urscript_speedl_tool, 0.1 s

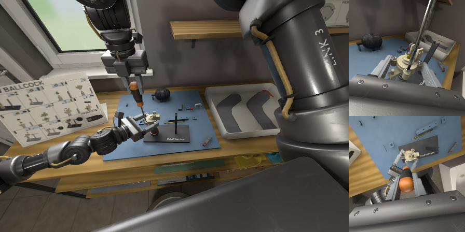R -133 247 328, 2 100 0, 100 -2 -5, 28. L -112 433 347, 70 22 68, 70 0 -72, 72. Base. Head -16 50. Camera 1399, 0 76 65, 100 0 0

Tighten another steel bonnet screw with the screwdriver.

speedl(in_tool([-0.005, -0.003, 0.001, 0.01, -0.01, 1.93]), a=5) # right
rq_move(254) # right
speedl(in_tool([0.000, 0.000, 0.000, 0.00, 0.00, 0.00]), a=5) # left
rq_move(112) # left
set_base([0.000, 0.000, 0.00])
set_head([0.00, 0.00])
